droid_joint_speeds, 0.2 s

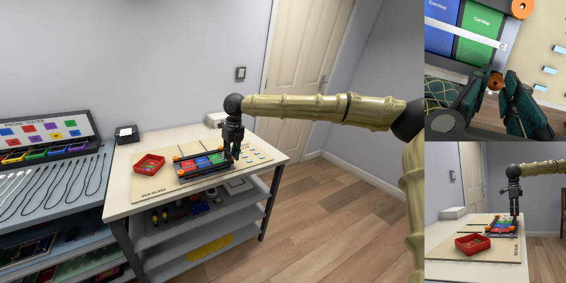R joints 118 39 72 105 -69 -85 -140, 712 -120 72, 0 0 -100, 36 -93 0, 24. Torso joints 400. Camera 140 -5 474, 87 -4 -50, -5 -100 0

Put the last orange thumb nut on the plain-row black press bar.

[0.05, 0.00, -0.05, 0.02, 0.00, 0.05, 0.35, 0.82, 0.000]
